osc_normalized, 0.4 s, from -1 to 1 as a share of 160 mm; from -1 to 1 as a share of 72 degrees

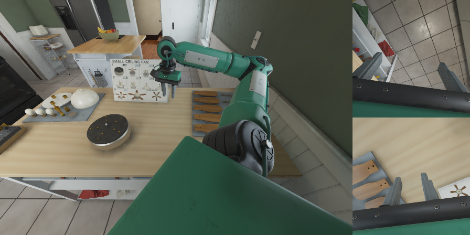R 421 -457 229, 1 1 -100, 96 27 1, 38. L 479 464 366, 0 0 -100, 0 100 0, 110. Base. Head -55 45. Camera 100 -67 569, 41 -58 -71, -82 -58 0

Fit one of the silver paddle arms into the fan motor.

[-0.229, -0.620, -0.172, 0.002, 0.000, -0.204, 0.31, 0.000, -0.002, 0.001, 0.000, 0.000, 0.000, -1.00, 0.000, 0.000, 0.000, 0.000, 0.000]
